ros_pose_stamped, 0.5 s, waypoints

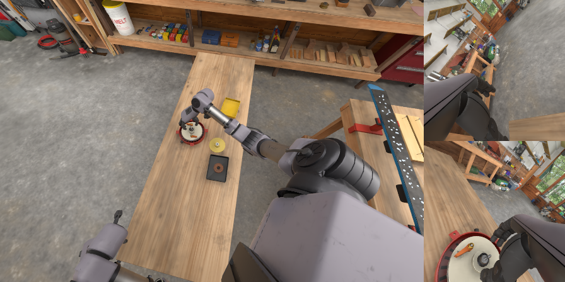R 539 -339 99, 0 0 -100, 62 78 0, 52, tips 15 13 125, 24 80 125, 5 80 125, -11 40 62, -27 38 57. L 451 295 159, -10 21 -97, -69 -72 -9, 96, tips 15 12 123, 26 -105 124, 5 -106 125, -16 -106 122, -40 -102 103. Base. Camera 193 -50 831, 23 -34 -91, -83 -55 0
right_pose: {position: {x: 0.5391, y: -0.3393, z: 0.0994}, orientation: {x: -0.330, y: -0.944, z: -0.001, w: 0.000}}
right_gripper: {position: 0.0522}
right_thumb: {thumb_x: 0.0150, thumb_y: 0.0130, thumb_z: 0.1245}
right_index: {index_x: 0.0235, index_y: 0.0804, index_z: 0.1254}
right_middle: {middle_x: 0.0050, middle_y: 0.0800, middle_z: 0.1252}
right_ring: {ring_x: -0.0114, ring_y: 0.0403, ring_z: 0.0620}
right_little: {little_x: -0.0271, little_y: 0.0378, little_z: 0.0568}
left_pose: {position: {x: 0.4509, y: 0.2947, z: 0.1592}, orientation: {x: -0.923, y: 0.367, z: 0.084, w: 0.080}}
left_gripper: {position: 0.0960}
left_thumb: {thumb_x: 0.0150, thumb_y: 0.0120, thumb_z: 0.1231}
left_index: {index_x: 0.0259, index_y: -0.1054, index_z: 0.1244}
left_middle: {middle_x: 0.0050, middle_y: -0.1062, middle_z: 0.1253}
left_ring: {ring_x: -0.0161, ring_y: -0.1063, ring_z: 0.1217}
left_little: {little_x: -0.0397, little_y: -0.1020, little_z: 0.1032}
base: {forward: 0.0000, left: 0.0000, turn_left: 0.000}

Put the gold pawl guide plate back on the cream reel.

right_pose: {position: {x: 0.5390, y: -0.3393, z: 0.1094}, orientation: {x: -0.330, y: -0.944, z: -0.001, w: 0.002}}
right_gripper: {position: 0.0554}
right_thumb: {thumb_x: 0.0150, thumb_y: 0.0066, thumb_z: 0.1255}
right_index: {index_x: 0.0240, index_y: 0.0884, index_z: 0.1269}
right_middle: {middle_x: 0.0050, middle_y: 0.0691, middle_z: 0.1187}
right_ring: {ring_x: -0.0115, ring_y: 0.0398, ring_z: 0.0648}
right_little: {little_x: -0.0272, little_y: 0.0381, little_z: 0.0589}
left_pose: {position: {x: 0.4511, y: 0.2951, z: 0.1590}, orientation: {x: -0.923, y: 0.367, z: 0.086, w: 0.082}}
left_thumb: {thumb_x: 0.0150, thumb_y: 0.0119, thumb_z: 0.1231}
base: {forward: 0.0003, left: 0.0001, turn_left: 0.000}
